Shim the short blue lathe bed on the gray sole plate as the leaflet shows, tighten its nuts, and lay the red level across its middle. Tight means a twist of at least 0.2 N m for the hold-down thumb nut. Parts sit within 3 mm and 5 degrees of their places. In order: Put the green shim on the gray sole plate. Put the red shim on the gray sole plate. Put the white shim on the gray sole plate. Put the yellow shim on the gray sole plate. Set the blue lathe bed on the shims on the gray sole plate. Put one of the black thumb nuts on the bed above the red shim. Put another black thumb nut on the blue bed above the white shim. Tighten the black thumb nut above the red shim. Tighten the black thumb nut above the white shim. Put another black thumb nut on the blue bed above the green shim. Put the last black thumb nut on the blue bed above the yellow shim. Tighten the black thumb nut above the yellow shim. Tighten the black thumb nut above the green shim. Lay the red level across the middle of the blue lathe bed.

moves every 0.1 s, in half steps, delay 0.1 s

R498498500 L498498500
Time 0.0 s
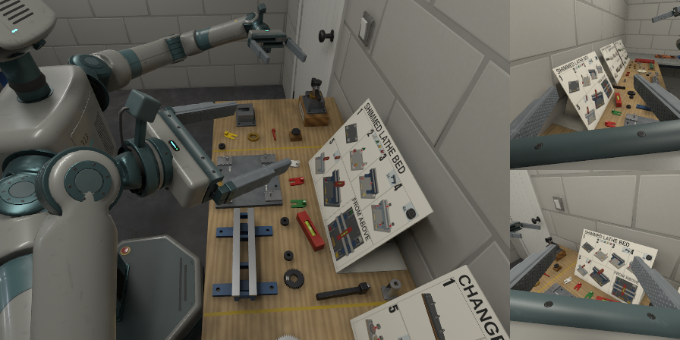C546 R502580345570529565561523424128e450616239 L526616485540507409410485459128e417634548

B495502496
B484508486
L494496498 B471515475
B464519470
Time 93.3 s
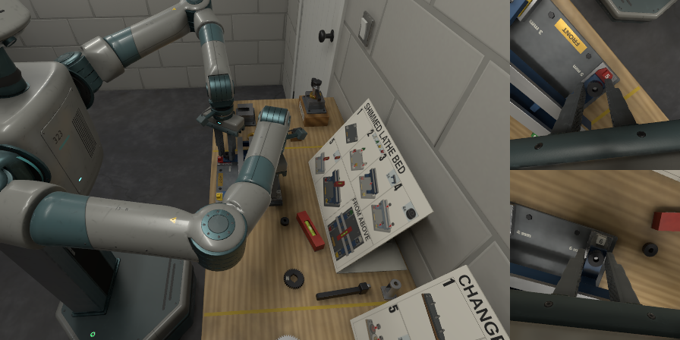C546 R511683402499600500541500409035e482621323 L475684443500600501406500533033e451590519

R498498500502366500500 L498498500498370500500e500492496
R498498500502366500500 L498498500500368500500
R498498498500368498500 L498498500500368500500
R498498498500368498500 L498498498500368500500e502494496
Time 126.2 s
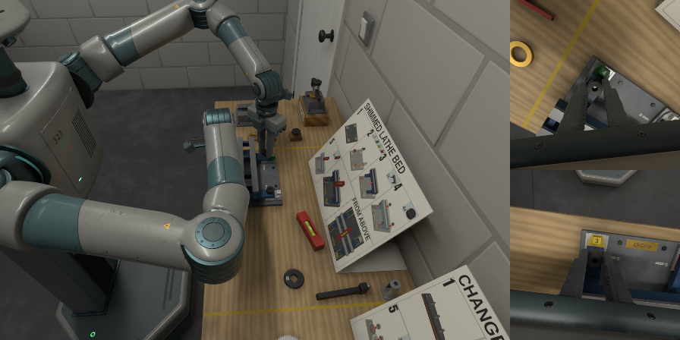C546 R478683400500600499517501599025e481618316 L509683445500600500557500418025e458583505

R498498498502638498500 L500498498500634498500
R498498498500638498500 L500498498500632498500
R498498498500638498500 L500498498500632498500e502524508
R498498498500638500500 L500498498500634500500
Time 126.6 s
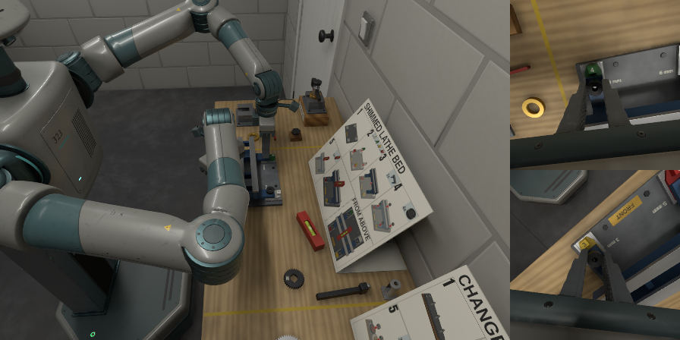C546 R478683400500600499583500555025e481620316 L509683445500600500481500402025e458587507

R498498498502638500500 L500498498500634500500
R498498498502636498500e500506498 L500498496500634500500e502520504
R498498498500636498500 L500498496500632498500
R496498498500638498500 L500498496500632498500
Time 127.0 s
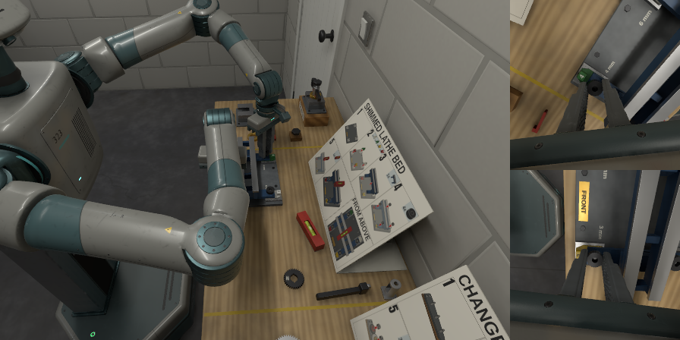C546 R478683400500600500597500478025e481621316 L509683445500600500417500444025e458589508

R496498498500638500500 L500498496500632500500e504520502
R496498498500638500500 L500498496500634500500
R496498498500638500500 L500498496500634500500
R496498498500638498500 L498498496500634500500e504514498
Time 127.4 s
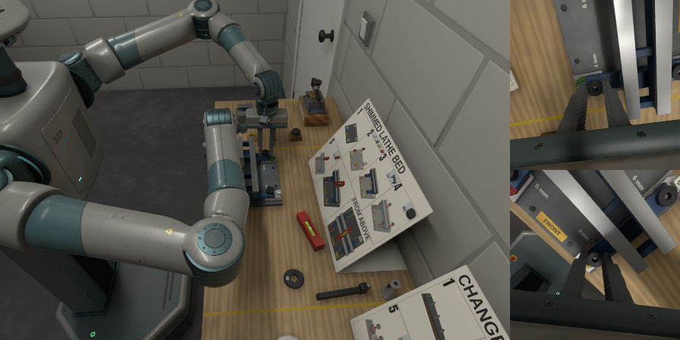C546 R478683400500600500550500414025e480623316 L509683445500600500402500519025e458592509

R496498498500638498500 L498498496500634500500
R496498498500638500500 L498498496500634500500
R496498498500638500500 L498498496500632500500
R496498498500636500500 L498498496500632500500e504514498
